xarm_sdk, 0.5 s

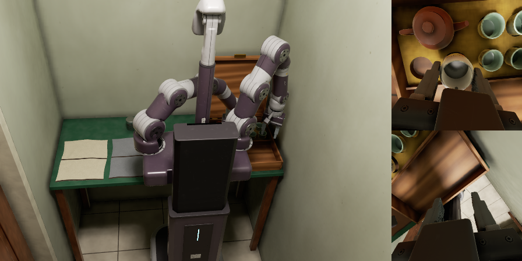R 181 -382 211, -1 1 -100, -50 -87 -1, 51. L 347 -236 83, 26 -7 -96, -25 -97 0, 57. Base. Camera -1055 196 1350, 74 -13 -66, -13 -99 6
right.set_servo_cartesian([180.7, -381.9, 210.6, -179.5, 0.6, -30.0])
right.set_gripper_position(463)
left.set_servo_cartesian([347.1, -235.6, 82.6, -179.9, -15.3, -14.6])
left.set_gripper_position(514)
base.move(0.0, 0.0, 0.0)

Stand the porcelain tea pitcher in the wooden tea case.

right.set_servo_cartesian([180.6, -382.1, 210.5, -179.6, 0.6, -30.0])
left.set_servo_cartesian([346.9, -235.7, 78.2, -180.0, -15.4, -14.6])
left.set_gripper_position(479)
base.move(-0.1, 0.0, 0.0)
